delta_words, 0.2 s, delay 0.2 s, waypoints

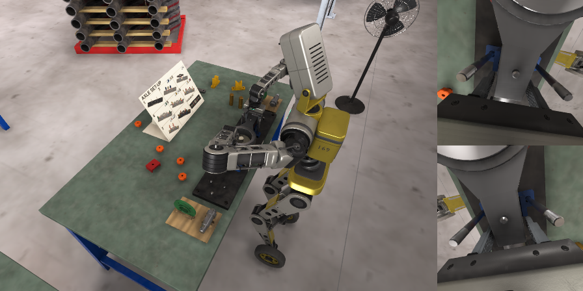R 201 1026 1130, 0 100 0, -90 0 44, 63. L 51 1026 825, 0 100 0, 90 0 -44, 63. Base. Camera 1933, 0 74 68, 100 -1 0

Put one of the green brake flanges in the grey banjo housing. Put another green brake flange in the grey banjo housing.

R right 1 up 40 away 5 tipaway 0 L left 3 up 40 near 5 tipaway 0 B500500500
